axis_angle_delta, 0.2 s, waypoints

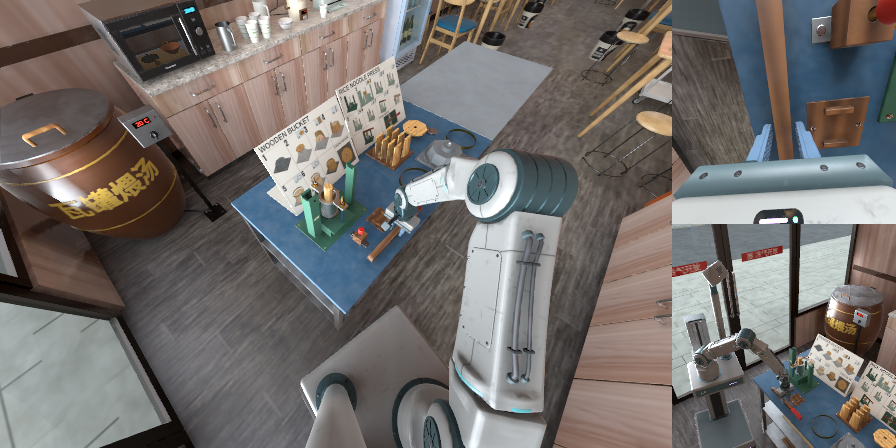R 394 429 790, 9 1 -100, -21 98 0, 33. Base. Head 56 59. Camera -38 207 1532, 29 43 -85, 83 -56 0

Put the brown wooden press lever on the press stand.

position: 0.1 0.0 -0.9; rotation: 0.61 -0.76 -0.22 0.1
base: 0.0 0.0 0.0
